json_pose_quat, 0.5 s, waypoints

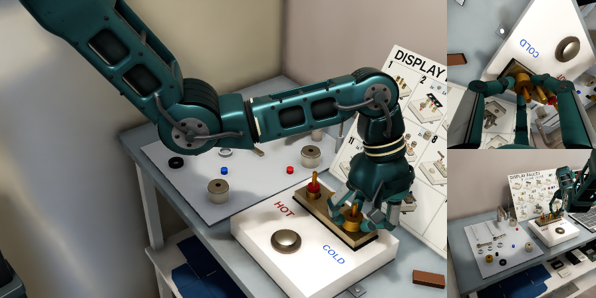R 433 -282 88, 0 26 -97, -1 97 26, 29, tips 0 -22 151, 23 13 152, -17 10 152. Base. Camera -131 -602 693, 52 61 -59, 74 -67 -4
{"arm": {"position": [0.433, -0.282, 0.088], "rotation": [0.001, 0.006, -0.991, -0.132], "gripper": 0.029, "thumb": [0.000, -0.022, 0.151], "index": [0.023, 0.013, 0.152], "middle": [-0.017, 0.010, 0.152]}, "base": [0.000, 0.000, 0.000]}

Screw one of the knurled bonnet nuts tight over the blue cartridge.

{"arm": {"position": [0.430, -0.282, 0.088], "rotation": [-0.063, -0.510, -0.850, -0.112], "gripper": 0.014, "thumb": [0.000, -0.017, 0.149], "index": [0.013, 0.007, 0.149], "middle": [-0.008, 0.004, 0.148]}}
